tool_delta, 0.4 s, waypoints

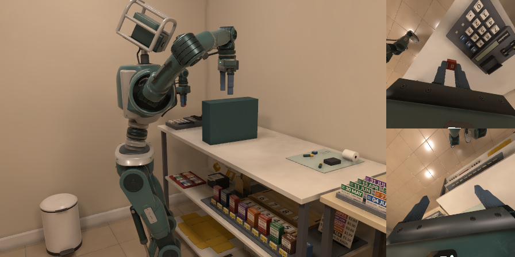R 129 165 1279, 0 100 0, -15 0 99, 110. L -72 375 2178, 0 100 -1, 54 1 84, 21. Base. Camera 562, 0 24 97, 100 2 0

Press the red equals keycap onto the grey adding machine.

R500500500 L580518575500501534491
